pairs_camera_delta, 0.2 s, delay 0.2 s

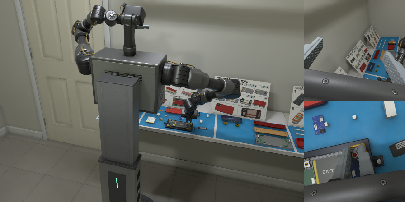R 270 141 1853, 10 54 84, 97 15 -21, 15. L -38 -489 1552, 97 -1 22, 14 80 -59, 110. Base. Camera 1033, 3 -88 -47

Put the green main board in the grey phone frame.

R: position x=-20 y=-21 z=-1 rotation rx=-1.7 ry=-2.0 rz=-0.9 grip=+20 | L: position x=+0 y=+0 z=+0
